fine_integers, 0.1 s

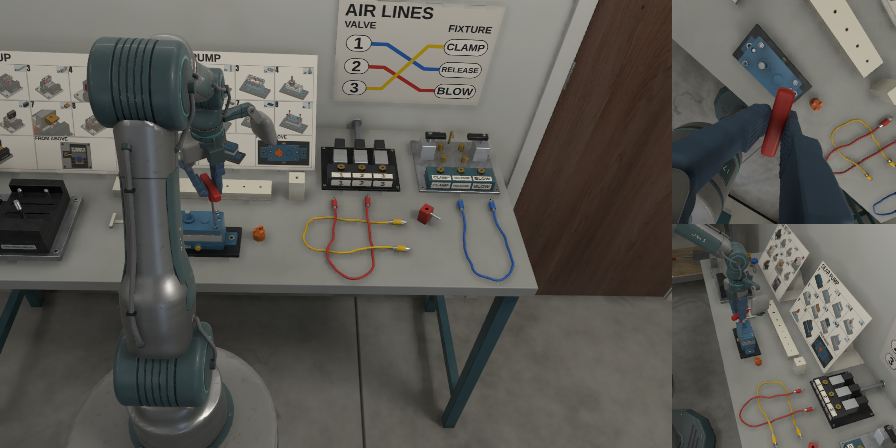R 481 131 1052, 0 0 -100, 73 -69 0, 17. Camera -329 -312 1928, 66 14 -73, 27 -96 6
48080,13109,105184,28846,12410,3,1662

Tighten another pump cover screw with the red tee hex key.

48153,13130,105740,28393,13408,-21,0
